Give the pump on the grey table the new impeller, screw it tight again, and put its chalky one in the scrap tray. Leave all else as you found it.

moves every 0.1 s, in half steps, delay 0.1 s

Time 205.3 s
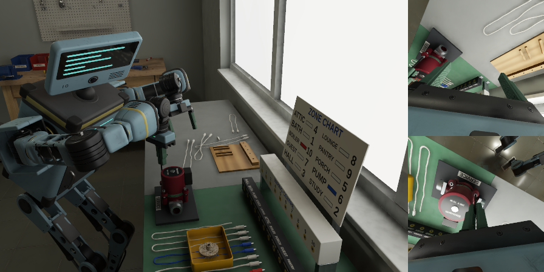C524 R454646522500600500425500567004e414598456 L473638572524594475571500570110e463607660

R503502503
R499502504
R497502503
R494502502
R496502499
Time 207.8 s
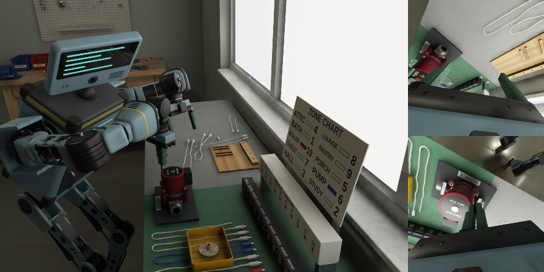C524 R454646522500600500425500567004e414599455 L473638572524594475571500570110e463607660

hold
R500506500
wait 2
R503504497500548500500e495488497
R505502495500598500500
R504502493500614500500
R502502493499616498500
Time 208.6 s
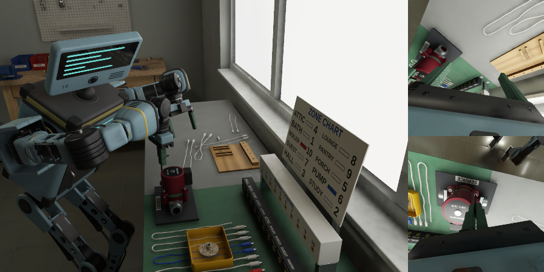C524 R454646521500600500453500588004e414597455 L473638572524594476571500570110e463607660

R500500494499616498500e494478500
R500500494498618499500
R500500494500616500500
R498500494500616500500e491480498
R499498496499616498500
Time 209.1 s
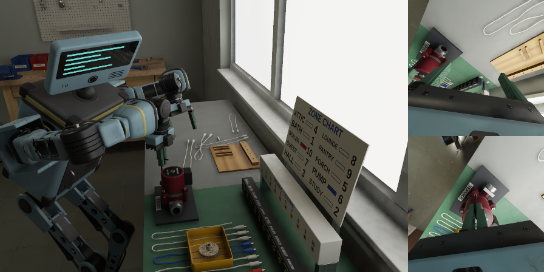C524 R454646520500600500558500582004e412592455 L473638572524594475571500570110e463607660

R497498497498616499500
R498498499498616499500e490472501
R498498499499616498500
R496498501499616498500
R496498501499616498500e489468507
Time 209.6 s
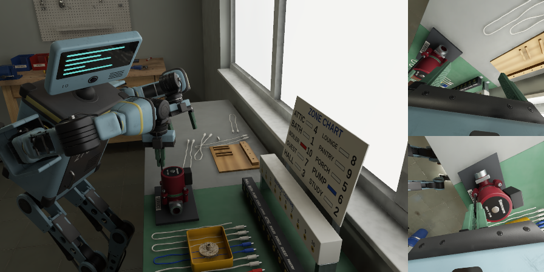C524 R453646519499600500599501486004e410586455 L473638572524594475571500570110e463607660

R497498503498616499500
R499498504498616499500
R499498504499616498500
R500498506499616498500e491468515
R502498506499616498500
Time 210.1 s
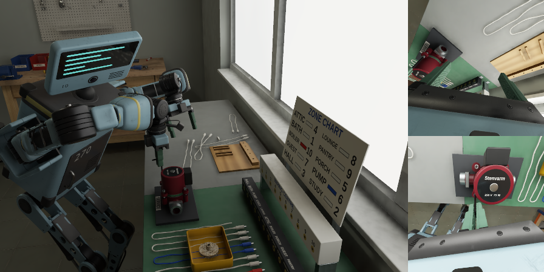C524 R452647520499600500532500405004e408579457 L473638572524594475571500570110e463607660

R503498505499616498500
R503498505499616498500e490464523
R505498505499616498500
R505498505499616498500
R507500504499616498500
